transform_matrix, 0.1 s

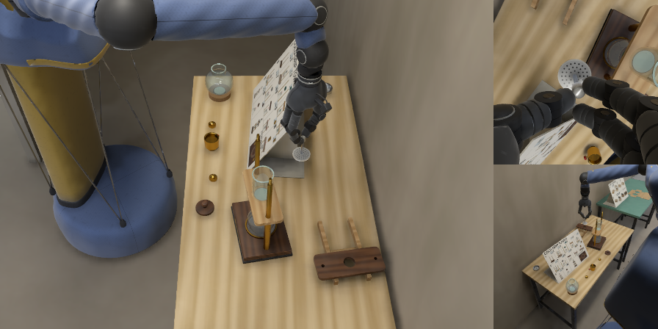R 845 -335 337, 0 -4 -100, -72 -69 3, 1, tips 0 -12 177, 15 16 179, -15 7 177. Base. Camera 927 -1400 1421, -14 64 -75, 97 22 1
matrix: 0.692 -0.721 -0.003 0.845 -0.721 -0.692 -0.042 -0.335 0.028 0.031 -0.999 0.337; gripper: 0.001; thumb: 0.000 -0.012 0.177; index: 0.015 0.016 0.179; middle: -0.015 0.007 0.177
base: 0.000 0.000 0.000

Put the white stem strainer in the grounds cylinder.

matrix: 0.692 -0.721 -0.013 0.816 -0.721 -0.691 -0.044 -0.371 0.023 0.040 -0.999 0.362; gripper: 0.000; thumb: 0.000 -0.007 0.175; index: 0.015 0.008 0.176; middle: -0.015 0.007 0.176
